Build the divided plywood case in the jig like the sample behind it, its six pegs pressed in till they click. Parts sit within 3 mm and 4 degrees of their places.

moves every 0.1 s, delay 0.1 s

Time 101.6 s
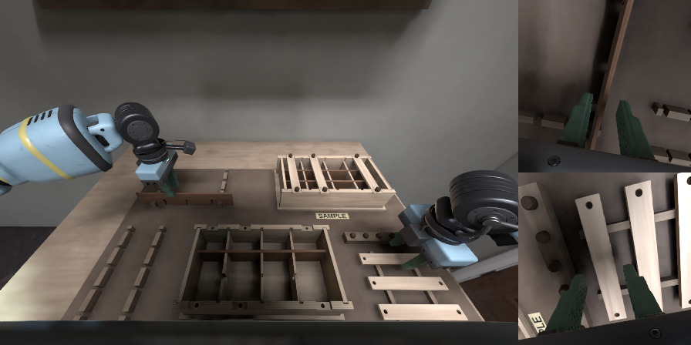C545 R586607290500600500501500400042e647545243 L438599333500600499502499400028e382546281 E500545

L500521500
L500515499
L500507500
L500502500
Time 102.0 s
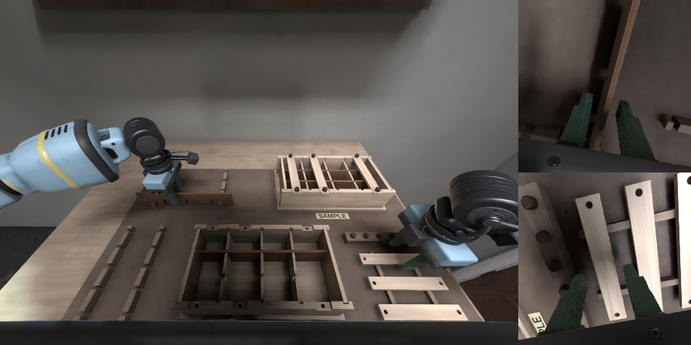C545 R586607290500600499501499400042e647545243 L438607333500600499502499400028e382550281 E500545

hold
hold
L500500500500500500472
hold
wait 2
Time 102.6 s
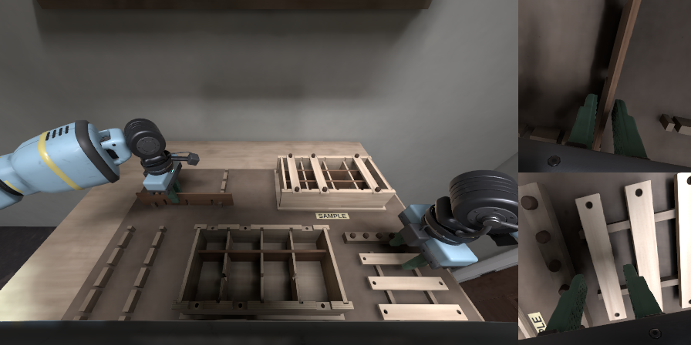C545 R586607290500600500501500400042e647545243 L438607333500600499502499400011e382550281 E500545

hold
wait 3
L500495500
L500488500
L500477500
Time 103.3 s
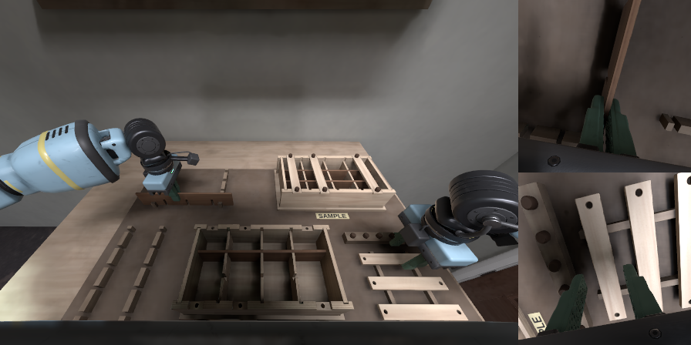C545 R586607290500600499501499400042e647545243 L438606333500600499502499400005e382550281 E500545

L500468500
L501461499500502500500e502481502
L503460497500505500500e502480502
L508465494500510500500e503484503
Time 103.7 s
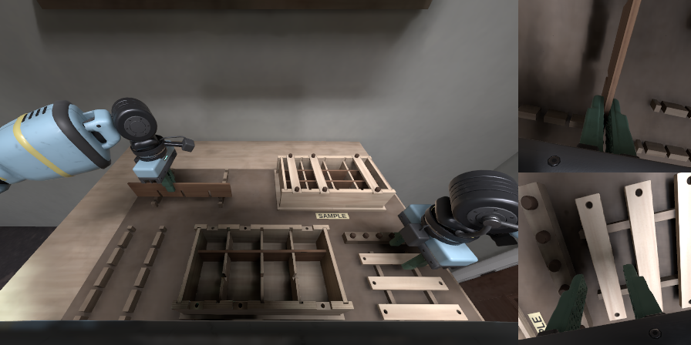C545 R586607290500600500501500400042e647545243 L438593333500600500501499400005e382545281 E500545

L513474490499516500500
L518483487500522500500
L521492483500527500500
L523497481500530500500
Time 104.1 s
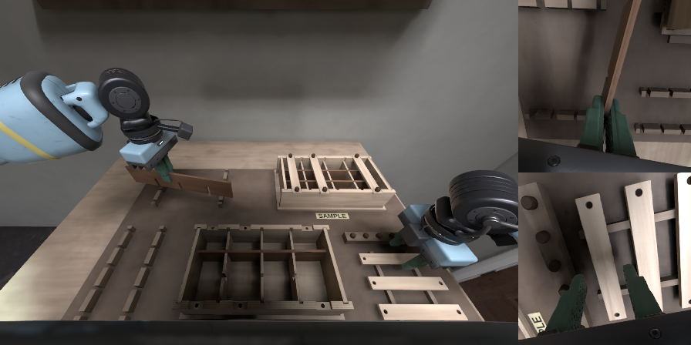C545 R586607290500600499501499400042e647545243 L443581329500600500477500403005e383539283 E500545

L525499481500531500500
L525500481500531500500e510498508
L525499481500531500500e510498508
L524499481500531500500e512498509
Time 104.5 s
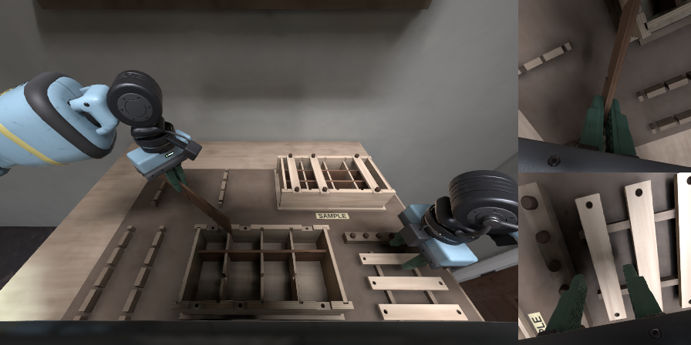C545 R586607290500600500501500400042e647545243 L454580321500600500436500423005e387539286 E500545

L525500480499531500500
L525499481499531500500
L524499481500531500500
L524499481500531500500
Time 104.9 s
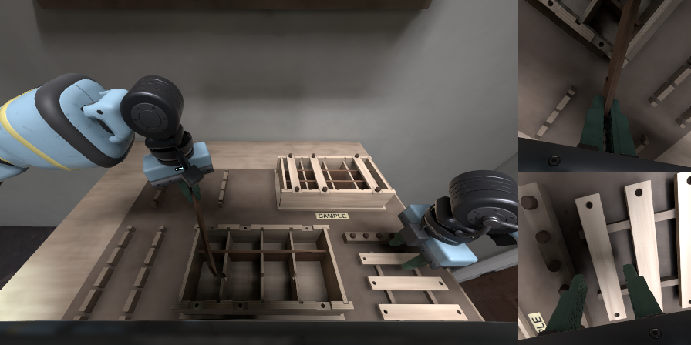C545 R586607290500600499501499400042e647545243 L465580312499600500408499462005e393539290 E500545

L525499481500531500500
L525499481499530499500e519498510
L524499481499530499500e519497509
L524499480500531500500
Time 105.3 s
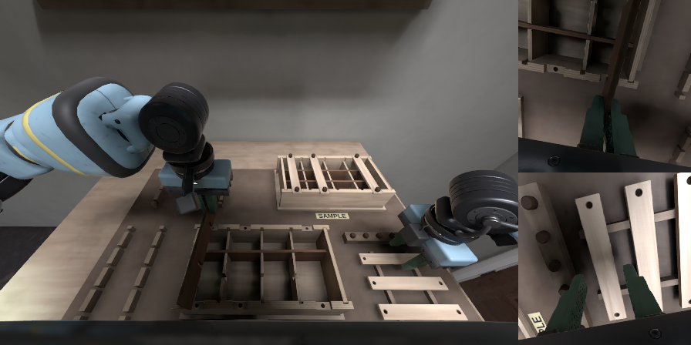C545 R586607290500600500501500400042e647545243 L476580304500600500400500508005e401539295 E500545

L525500480500531500500
L525499481500531500500
L525499481500531500500
L524499481500531499500
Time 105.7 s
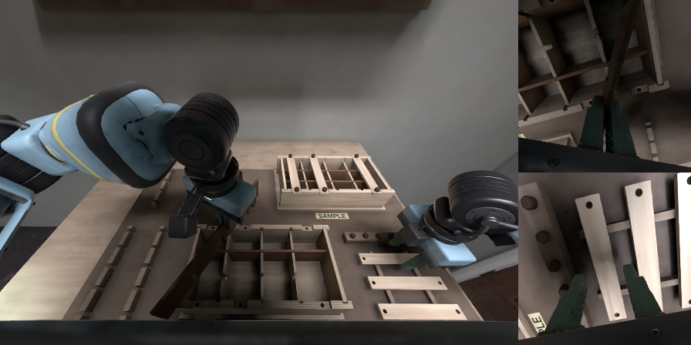C545 R586607290500600499501499400042e647546243 L487580296500600500415500553005e412539300 E500545

L524499481500531499500
L524499481500531500500
L525500481500531500500e531497505
L524501482499529500500
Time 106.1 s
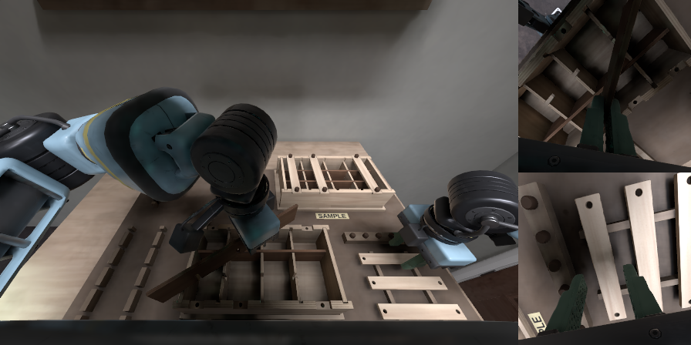C545 R586607290500600499501499400042e647546243 L498579288500600500449500586005e425540304 E500545

L521503484500527500500
L516505487500522500500
L512506490500516500500
L508506494500510500500
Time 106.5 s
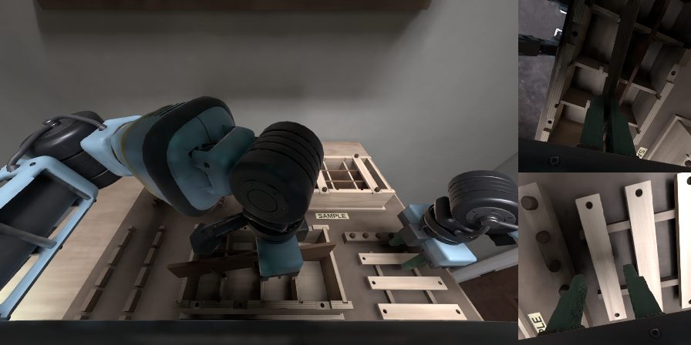C545 R586607290500600499501499400042e647545243 L507580281500600500488500599005e436540305 E500545

L504505497500505500500
L501503499
hold
hold
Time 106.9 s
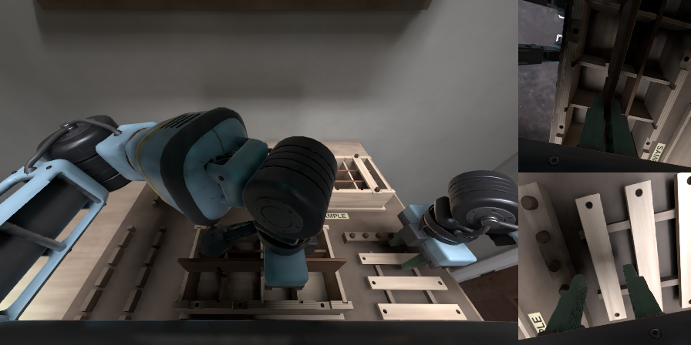C545 R586607290500600500501500400042e647545243 L510583279500600500498500600005e439542305 E500545

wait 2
L501501499
L501502499
L501504499
L500505500
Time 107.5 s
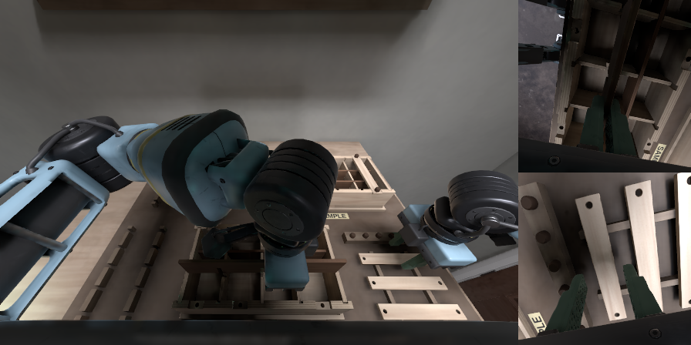C545 R586607290500600500501500400042e647545243 L510583279500600500497500600005e439542305 E500545

L500505500
L500505500
L500504500
L500502500
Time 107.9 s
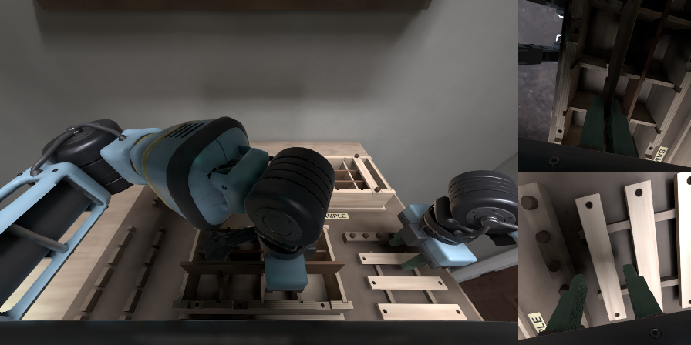C545 R586607290500600499501499400042e647545243 L510586278500600500497500600005e439543305 E500545

hold
hold
L500500500
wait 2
L500505500
L500511500
